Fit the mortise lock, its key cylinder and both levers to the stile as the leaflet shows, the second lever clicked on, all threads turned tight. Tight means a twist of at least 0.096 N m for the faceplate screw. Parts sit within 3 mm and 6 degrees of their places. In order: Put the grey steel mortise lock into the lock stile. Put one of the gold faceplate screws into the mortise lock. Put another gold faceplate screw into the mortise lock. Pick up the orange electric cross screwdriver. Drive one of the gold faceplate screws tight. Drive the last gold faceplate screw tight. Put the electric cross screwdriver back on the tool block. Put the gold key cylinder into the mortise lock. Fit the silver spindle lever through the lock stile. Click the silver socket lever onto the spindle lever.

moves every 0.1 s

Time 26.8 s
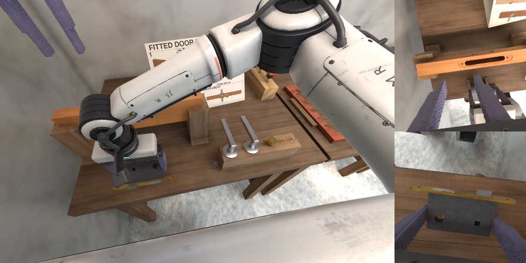C552 R456614299496600507402497482112e527521311 L427540334500600499598500521050e405480263 E490553

R512476500486507502500
R511483501484508502500
R511484502484508503500
R511484502485508503500
R511483502485509503500
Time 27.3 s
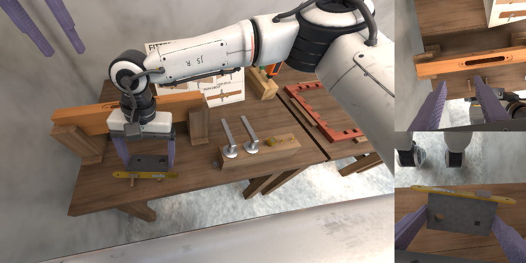C552 R463603300489597478401489500112e543524316 L427540334500600500598500521050e405480263 E490553

R510483501484508503500
R510483502484508503500
R510483503484508502500
R510483503485508503500 L501500499501501500500
R510483502485508503500 L508503494502504500500
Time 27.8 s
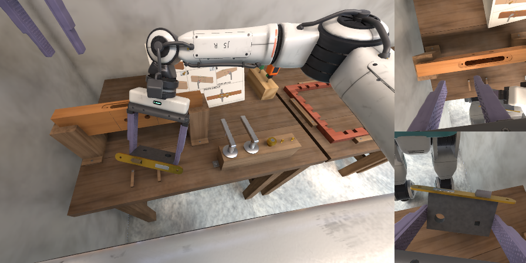C552 R468594301479586453403486519112e555530318 L428540334500600501598500520050e405480263 E490553

R511482502484508503500 L517506488503508499500e486502492
R510482502484508503500 L525508483505513499500e479507490
R510482503484508503500 L529510480506516499500e480506488
R510482503485508502500 L533510478507517498500
R510482504485508502500e516506498 L534510477507518498500
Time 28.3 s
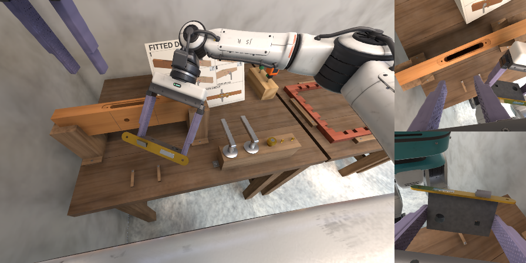C552 R473585303467569436407489536112e565536318 L441544325502599510600498497050e397482257 E490553

R510481504484508503500 L534511476507518498500
R510481504484508503500 L534511477507517498500
R509482504485508503500 L534510477506517498500e496498493
R508485504487507503500 L534510477506518498500e498497495
R506488503490505502500 L532510478506517498500
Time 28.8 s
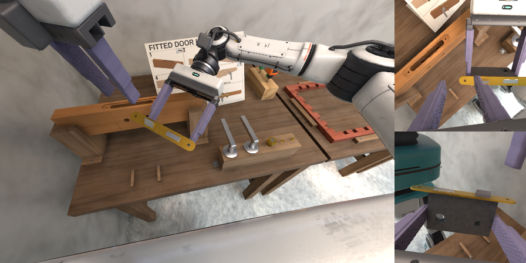C552 R479575305453546425415498552112e574541316 L461551312511597522592499460050e394481252 E490553

R504491502493503501500 L529510479506515498500
R502495501496502501500 L523507483504512499500
R501498500 L517505489503508499500
L509503494501504499500
L502501498
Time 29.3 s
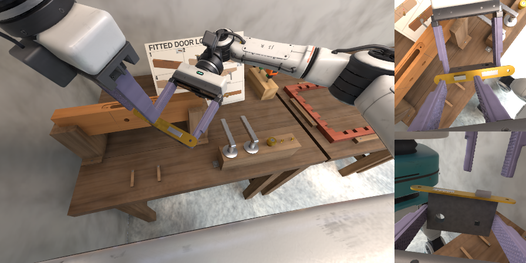C552 R480574305451542424416499554112e576542316 L471554305516595526584501446050e394481252 E490553

hold
hold
L501506502
L502513504501501500500
L503515504e504500505
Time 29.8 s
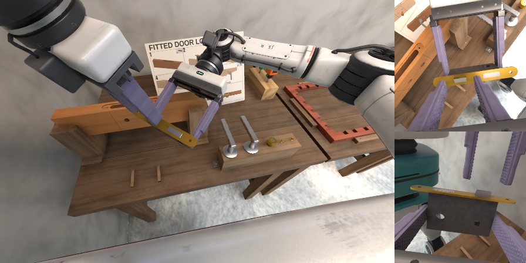C552 R480574305451542424416499554112e576542316 L471557306517595526584500446050e394481253 E490553

L503514503e505499504
L503511503
L501509502
L500505501
hold
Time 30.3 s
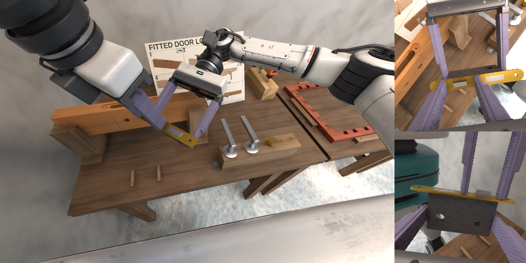C552 R480574305451542424416499554112e576542316 L472562308517595526584500446050e396481256 E490553

L501500500
L501500500500500500460
L500500500500500500460
L500500500500500500460
hold
hold
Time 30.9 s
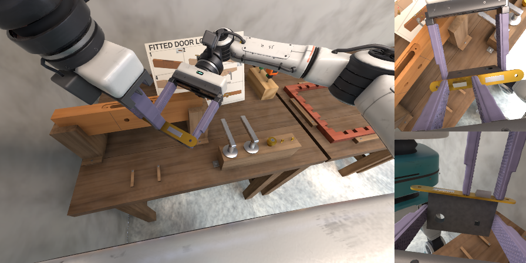C552 R480574305451542424416499554112e576542316 L472562308517595526584500446031e396481256 E490553

L500500500500500500469
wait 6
R500499500500500500516
hold
hold
hold
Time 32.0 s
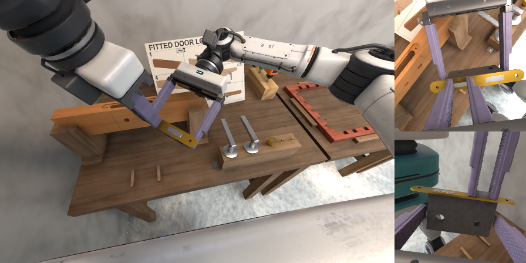C552 R480573305451542424416499554122e576542316 L472562308516595526584501446023e396481256 E490553

hold
L500498500
R503498504
R509493513
R517492520502501498460 L497494500
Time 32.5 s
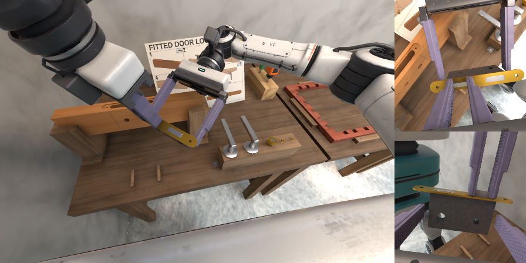C552 R481572308451542424416499554128e576542316 L472562308516595526584501446023e396481256 E490553

R525495521506502494460 L490485500
R529500516509503490460 L483479503499497500500
R528506508511503488500 L477478509497492500500
R527510505512503488460e521478492 L476485514496488500500
R527511505512504488460e520479491 L478494517495485501500e503498501
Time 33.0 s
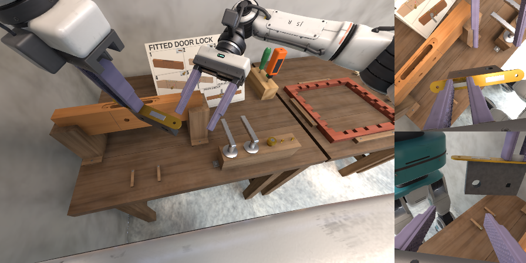C552 R496573315456562435419504559088e585532313 L462554311513596524589499454023e392483252 E490553

R527510504512504487460 L481499518494484501500e508496506
R528510504512504487460 L482500519494484501500
R528510505512503487460 L481501519494484501500
R528509505512503487460 L482500518494484501500
R528509504512504487500 L483500518494484501500
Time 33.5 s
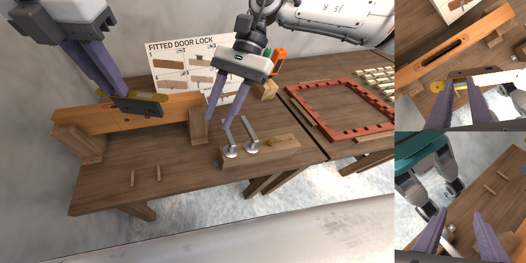C552 R511579318469584455426508566048e595524308 L452554321505599514599497484023e396482257 E490553

R528509504512504487500 L483500518494484501500
R528508505512503487500 L482500518495484501500
R528508505512503487500 L482500518495485501500
R528508504512504487500 L483502518494486501500e506511517
R529507505512504488500 L486504518495487500500
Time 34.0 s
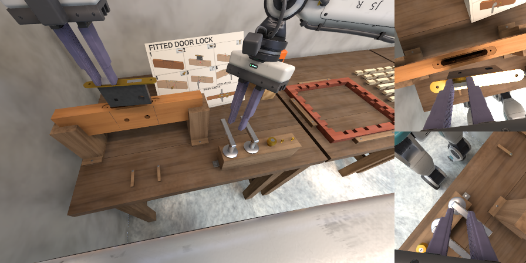C552 R524583321486596476432508573025e602519303 L443555330501600504599499510023e401486266 E490553

R529507505512504487500e508489491 L489507517497491500500
R529507504512504487500 L493510514499496500500
R529507504512503487500 L497509509
R529506505512503487500 L500504504
R529506505512504487500
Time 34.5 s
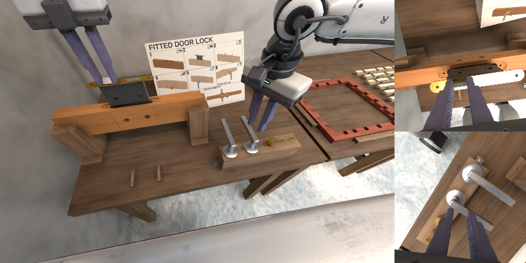C552 R542587324511599502440505580025e606515298 L439559337500600500598500521023e403490271 E490553

R530506504512504487500
R534511504511504488500
R539519503510503490500
R540526501507502493500e518512486
R537528500504501496500
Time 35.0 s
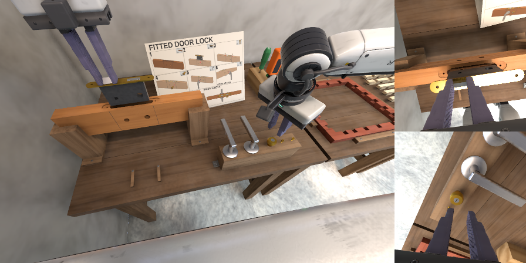C552 R559594326529594518446501584025e612518294 L439559337500600500598500521023e403490271 E490553

R529525499 L500499500
R521520499
R512512499
R505505499
hold
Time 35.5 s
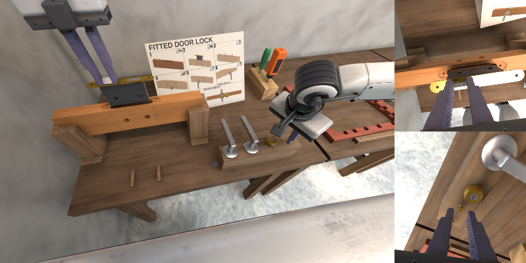C552 R571605325532593520446500584025e619524287 L439560337500600500598500521023e403490271 E490553

hold
L500503500
L500507501
L500509501
L500509500
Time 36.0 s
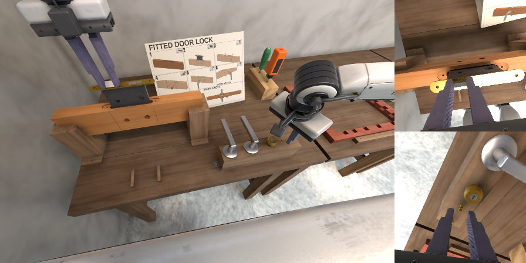C552 R571605325532593520446500584025e619524288 L439562338500600500598500521023e402491272 E490553

hold
L500504500
hold
hold
hold
hold
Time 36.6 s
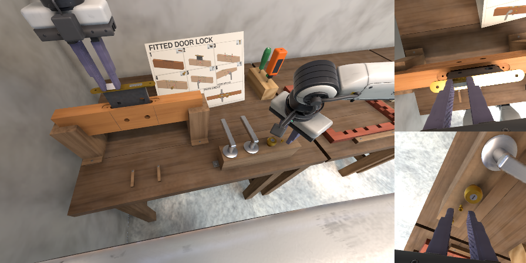C552 R571605325532593520446500584025e619524288 L439564337500600500598500521023e402491272 E490553

L501507500
L501517500
L500523500
L499522500
L500519500
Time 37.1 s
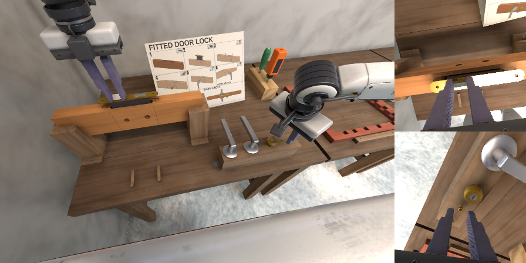C552 R571605325532593520446500584025e619524288 L439574337500600500598500521023e401495274 E490553

L500516500
L500509500
hold
hold
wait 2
L500500500
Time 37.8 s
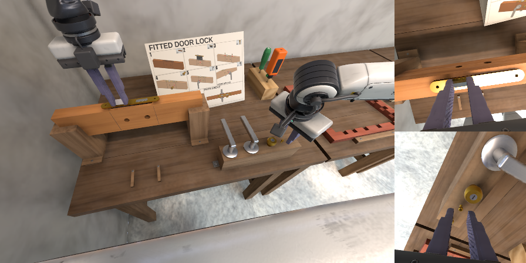C552 R571605325532593520446500584025e619524288 L439578337500600500598500521023e400497275 E490553

L500502500501501500500
L500504500
L500504500
L500502500
L500500500500500499500
hold
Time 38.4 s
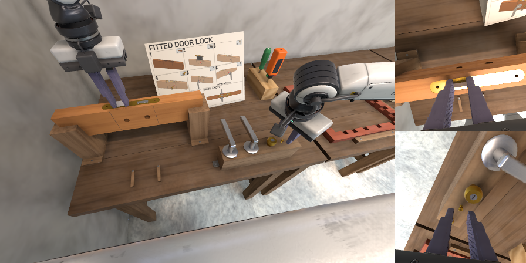C552 R571605325532593520446500584025e619524288 L439580338500600501598500520023e399497275 E490553

hold
R500505500 L501501500500500500515
R499510499500501500500
R499512499
R500510500 L500501500
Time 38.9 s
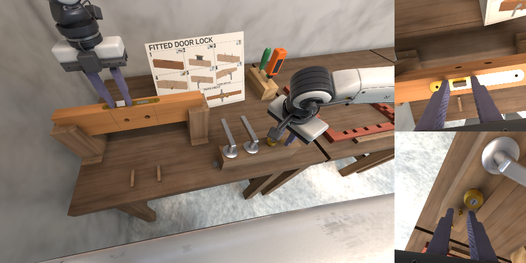C552 R571608325532593520447500585025e618525289 L439580338500600500598500520038e400497275 E490553

R500506500
hold
hold
R500500500500500500475
hold
hold
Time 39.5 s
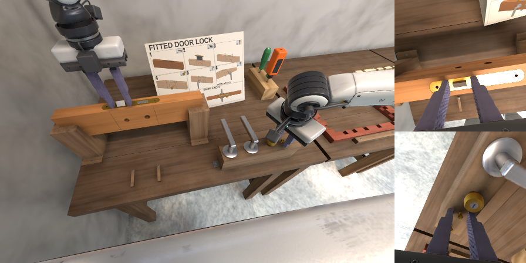C552 R571610325532593520447500585021e618526289 L439580338500600500598500520038e400497275 E490553

hold
hold
hold
R500498500
R500490500
R498480500 L500499500
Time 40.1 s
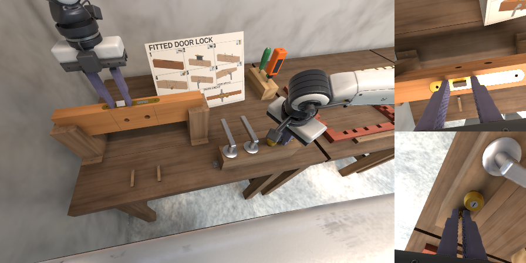C552 R571608325532593520447500585008e618525289 L439580338500600500598500520038e400497275 E490553

R490471500 L500488500
R480465501e485481512 L497475500
R469463502499497500500e478476518 L483470502500496500500
R462465503499492500500e472475520 L467472505500491500500
R457474504500487500500 L455479507500487500500e484505491
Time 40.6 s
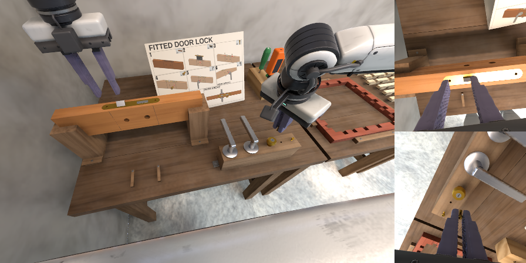C552 R558590326531593521442500581008e610515295 L432568339500600501596500527038e398494271 E490553

R454484505500484500500 L449487507500486500500e482509492
R454489505500482500500 L448491508500485500500e486507494
R455491505500481500500 L448490508500485500500e491505496
R455492504500481501500 L451490507500486501500e494505498
R455492504500482501500 L455492506500488501500e497505501
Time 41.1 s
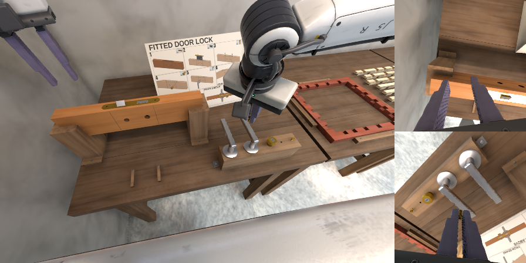C552 R533583328523593530418501558008e592508305 L404562342500600500586499552038e391498268 E490553

R455491505500482501500 L465494505500490501500e498506503
R455491504500481501500 L476495504500493501500e497508503
R455491504500481501500 L488497502
R455492504500481501500 L496499501500499500500
R455492504500482500500 L500500500
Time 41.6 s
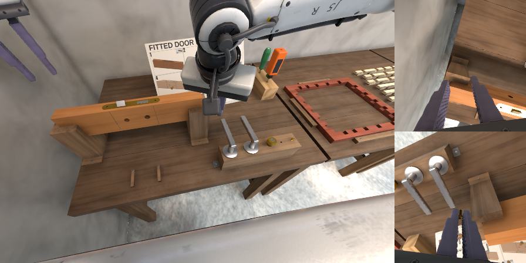C552 R509578330510593535404501526008e576505310 L393559344500600500579500561038e390501269 E490553

R455491504501482500500
R455491503500481501500
R455491503500481501500
R455491504500481501500
R454491504501481501500e473499500
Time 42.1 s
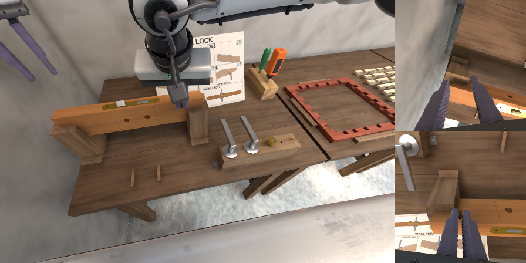C552 R484573332498593536400501491008e560505312 L393559344500600500579500561038e389501269 E490553

R454491503501482501500e473499499
R455491502500482501500 L500500500
R455491502500481501500
R455491503501481501500
R455491503501482501500
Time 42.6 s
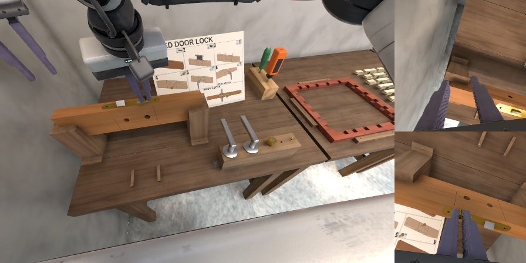C552 R459568333485593533410501457008e544506311 L393559344500600500579500561038e390501269 E490553

R454492502500482501500
R454495503500482501500
R454499504501484501500
R458508504501490501500
R466517505
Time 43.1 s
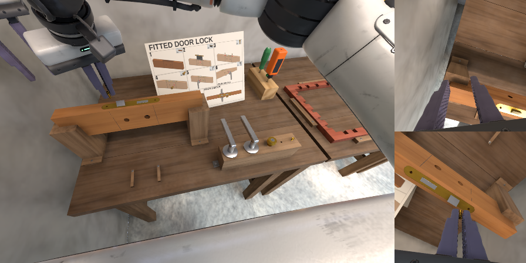C552 R434567335476593527426500433008e525511307 L393559344500600500579500561038e390501269 E490553

R479520504
R491519502
R499511501
hold
hold
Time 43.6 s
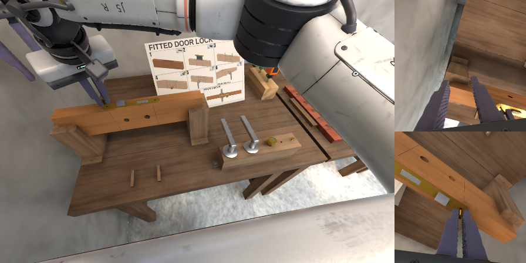C552 R429575335475593528426500433008e520516306 L393559344500600500579500561038e390501269 E490553

R500500500
hold
R500501500
R500501500499500500500
R499502500
R499502500499500501500
